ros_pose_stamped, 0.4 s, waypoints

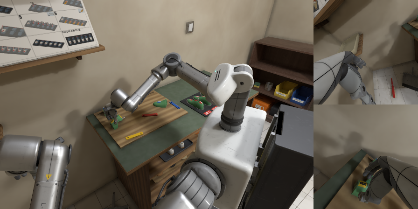R 711 -67 71, -1 0 -100, 96 -27 -1, 47, tips 14 20 134, 25 83 135, 7 84 135, -11 43 71. L 521 430 249, 0 0 -100, -100 0 0, 104, tips 9 10 133, 25 -112 135, 7 -113 135, -11 -113 131. Base. Camera -2 511 761, 46 -69 -56, -84 -54 -3
right_pose: {position: {x: 0.7108, y: -0.0671, z: 0.0706}, orientation: {x: -0.798, y: -0.603, z: 0.002, w: 0.002}}
right_gripper: {position: 0.0474}
right_thumb: {thumb_x: 0.0136, thumb_y: 0.0200, thumb_z: 0.1339}
right_index: {index_x: 0.0253, index_y: 0.0834, index_z: 0.1354}
right_middle: {middle_x: 0.0069, middle_y: 0.0839, middle_z: 0.1349}
right_ring: {ring_x: -0.0107, ring_y: 0.0433, ring_z: 0.0710}
left_pose: {position: {x: 0.5208, y: 0.4299, z: 0.2492}, orientation: {x: 0.707, y: -0.707, z: 0.000, w: 0.001}}
left_gripper: {position: 0.1037}
left_thumb: {thumb_x: 0.0088, thumb_y: 0.0099, thumb_z: 0.1331}
left_index: {index_x: 0.0249, index_y: -0.1125, index_z: 0.1348}
left_middle: {middle_x: 0.0065, middle_y: -0.1126, middle_z: 0.1353}
left_ring: {ring_x: -0.0114, ring_y: -0.1133, ring_z: 0.1313}
base: {forward: 0.0000, left: 0.0000, turn_left: 0.000}

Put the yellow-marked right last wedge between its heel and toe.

right_pose: {position: {x: 0.7106, y: -0.0673, z: 0.0479}, orientation: {x: -0.798, y: -0.603, z: 0.001, w: 0.003}}
right_gripper: {position: 0.0466}
right_thumb: {thumb_x: 0.0131, thumb_y: 0.0193, thumb_z: 0.1346}
right_index: {index_x: 0.0253, index_y: 0.0825, index_z: 0.1354}
right_middle: {middle_x: 0.0069, middle_y: 0.0821, middle_z: 0.1356}
right_ring: {ring_x: -0.0107, ring_y: 0.0435, ring_z: 0.0713}
left_pose: {position: {x: 0.5207, y: 0.4298, z: 0.2493}, orientation: {x: 0.707, y: -0.707, z: 0.000, w: 0.001}}
base: {forward: 0.0000, left: 0.0001, turn_left: 0.000}
